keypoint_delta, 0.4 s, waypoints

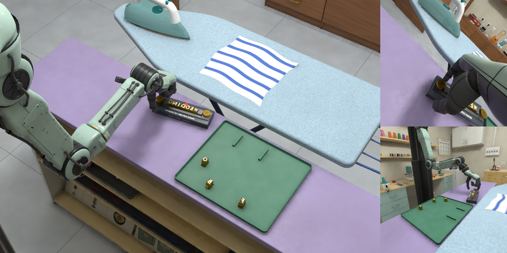R -115 1352 1264, 0 100 0, 38 0 92, 36, tips 20 20 149, 19 98 150, 8 52 90, -13 48 80. Camera 1408, -1 76 65, 100 1 0

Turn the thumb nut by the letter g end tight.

R490486471503500505500500496t500500500i500496500m500500500r500501500
